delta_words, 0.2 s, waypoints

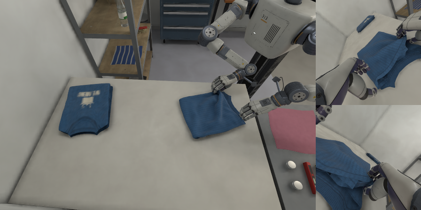R 357 809 614, -49 85 -18, -80 -53 -29, 21, tips 16 31 123, 21 67 124, 4 68 125, -12 65 122, -28 67 109. L 468 743 414, -5 100 -4, 100 6 6, 57, tips 15 -11 124, 21 -83 126, 4 -83 125, -12 -83 121, -28 -85 109. Base. Camera 1641, -2 84 54, 100 2 0

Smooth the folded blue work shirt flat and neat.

R right 0 close 1t500500500i500499500m500499500r500499500l500500500 L right 0 open 1t500501500i500500500m500500500r500499500l501500500
